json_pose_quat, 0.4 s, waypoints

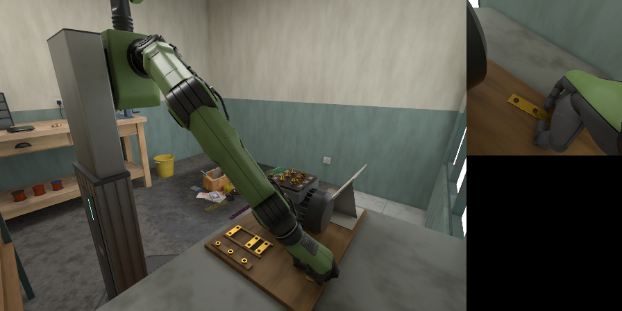R 119 -716 11, 20 6 -98, 19 -98 -2, 11, tips 18 28 107, 18 65 108, 6 44 67, -10 41 60. Base. Camera -321 -852 469, 70 64 -32, 67 -74 -1
{"arm": {"position": [0.119, -0.716, 0.011], "rotation": [0.018, -0.990, -0.094, -0.104], "gripper": 0.011, "thumb": [0.018, 0.028, 0.107], "index": [0.018, 0.065, 0.108], "middle": [0.006, 0.044, 0.067], "ring": [-0.010, 0.041, 0.060]}, "base": [0.000, 0.000, 0.000]}

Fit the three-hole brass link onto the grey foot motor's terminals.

{"arm": {"position": [0.122, -0.716, 0.014], "rotation": [0.019, -0.990, -0.094, -0.104], "gripper": 0.014, "thumb": [0.017, 0.027, 0.106], "index": [0.017, 0.067, 0.108], "middle": [0.006, 0.044, 0.073], "ring": [-0.010, 0.040, 0.065]}}
